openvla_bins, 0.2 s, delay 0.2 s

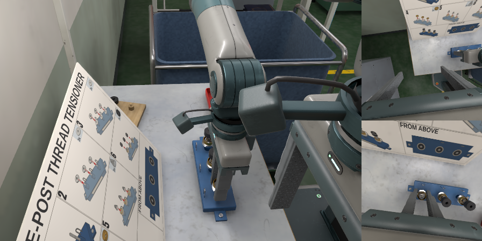R 78 138 623, -3 75 66, -10 -66 75, 29. L 129 142 313, -2 75 66, -10 -66 75, 128. Base. Camera 555, 2 -75 -66

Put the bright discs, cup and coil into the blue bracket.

128 129 129 128 128 128 0 128 128 128 128 128 128 255 128 128 128
